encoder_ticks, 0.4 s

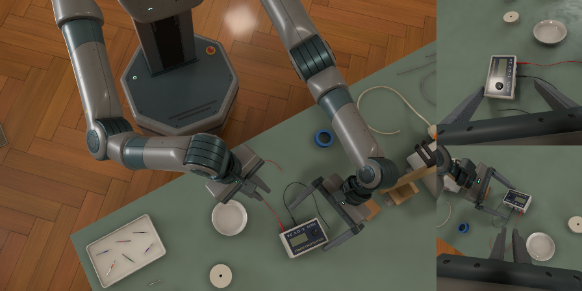R joints 73 10 -40 81 -120 98 34, 759 7 155, 31 42 -85, 36 -88 -31, 16. L joints 77 6 -25 27 56 -87 110, 880 115 30, 18 -52 -84, -97 -23 -6, 128. Torso joints 562. Camera 872 -158 1043, -29 12 -95, 38 92 0
2876,2164,1594,2969,682,3167,2433,16,2925,2115,1765,2360,2686,1063,3304,128,562

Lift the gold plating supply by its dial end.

2876,2164,1594,2969,682,3167,2433,16,2922,2113,1762,2363,2681,1067,3305,88,562
